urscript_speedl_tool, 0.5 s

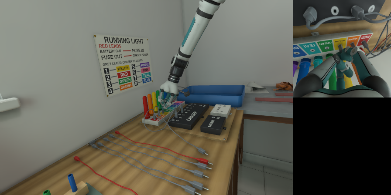R 60 250 733, -42 91 2, -90 -42 3, 19, tips 0 28 99, 9 0 146, 11 -8 118, 0 -10 116, -9 1 146. Base. Camera 319, -3 24 97, 99 13 0

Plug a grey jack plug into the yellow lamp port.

speedl(in_tool([0.000, 0.000, 0.000, 0.00, 0.00, 0.00]), a=5)
rq_move(224)
set_thumb([0.000, 0.000, 0.000])
set_index([0.033, -0.007, 0.014])
set_middle([0.000, 0.000, 0.000])
set_ring([0.000, 0.000, 0.000])
set_little([-0.035, -0.001, 0.013])
set_base([0.000, 0.000, 0.000])
